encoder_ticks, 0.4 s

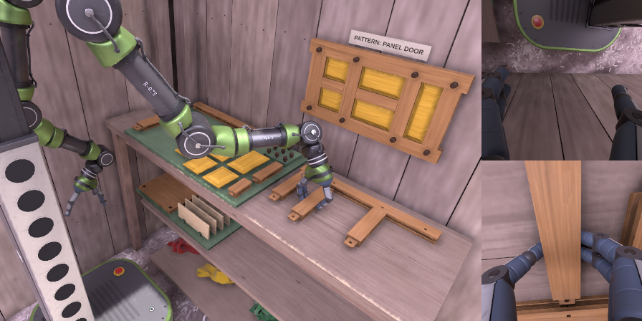R joints 29 26 64 -35 -73 -114, 559 -546 868, 0 3 -100, -1 100 3, 37, tips 0 -27 145, 12 27 146, -12 27 146. L joints 0 -20 68 0 -98 0, 109 220 619, -17 0 -98, -98 0 17, 126, tips 0 75 145, 12 -74 147, -12 -74 147. Torso joints 706. Base. Camera -247 -952 1574, 62 56 -54, 70 -72 5
2374,2349,2776,1654,1223,752,37,0,-27,145,12,27,146,-12,27,146,2044,1821,2823,2050,931,2051,126,0,75,145,12,-74,147,-12,-74,147,706,0,0,2048

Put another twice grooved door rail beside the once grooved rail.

2360,2393,2706,1647,1237,780,22,0,-18,142,12,19,145,-12,19,144,2044,1821,2824,2050,931,2051,126,0,75,145,12,-74,147,-12,-74,147,706,0,0,2048
